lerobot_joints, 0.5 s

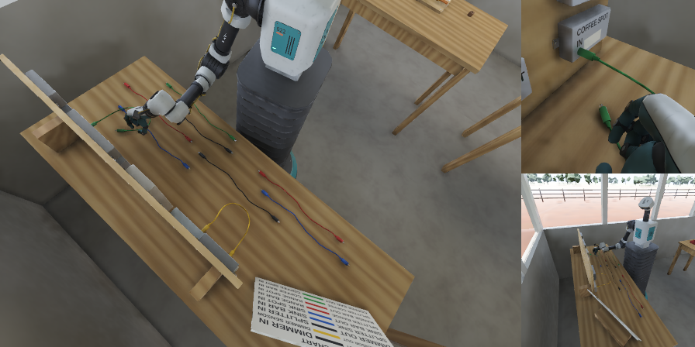R joints 0 19 96 -22 -78 108, 431 -451 59, 44 -4 -90, -9 -100 0, 12, tips 18 28 107, 18 66 108, 7 43 74, -10 40 67, -22 39 60. Torso joints 427. Base. Camera 744 179 1009, -38 -8 -92, -45 89 11
{"j1.pos": -0.1, "j2.pos": 19.2, "j3.pos": 96.3, "j4.pos": -21.8, "j5.pos": -78.4, "j6.pos": 108.3, "grip.pos": 13, "thumb_x.pos": 17.8, "thumb_y.pos": 27.6, "thumb_z.pos": 106.7, "index_x.pos": 17.7, "index_y.pos": 66.3, "index_z.pos": 107.6, "middle_x.pos": 6.6, "middle_y.pos": 43.2, "middle_z.pos": 74.3, "ring_x.pos": -10.0, "ring_y.pos": 40.2, "ring_z.pos": 66.5, "little_x.pos": -21.5, "little_y.pos": 38.7, "little_z.pos": 59.6, "t1.pos": 426.8, "forward.pos": 0.0, "left.pos": 0.0, "turn_left.pos": 0.0}

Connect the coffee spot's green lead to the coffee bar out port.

{"j1.pos": 9.3, "j2.pos": 16.8, "j3.pos": 85.2, "j4.pos": -27.2, "j5.pos": -89.1, "j6.pos": 122.0, "grip.pos": 13, "thumb_x.pos": 17.8, "thumb_y.pos": 27.0, "thumb_z.pos": 106.6, "index_x.pos": 17.4, "index_y.pos": 67.0, "index_z.pos": 107.3, "middle_x.pos": 6.6, "middle_y.pos": 43.2, "middle_z.pos": 73.6, "ring_x.pos": -10.0, "ring_y.pos": 40.4, "ring_z.pos": 65.9, "little_x.pos": -21.0, "little_y.pos": 39.2, "little_z.pos": 59.3, "t1.pos": 426.8, "forward.pos": 0.0, "left.pos": 0.0, "turn_left.pos": 0.0}
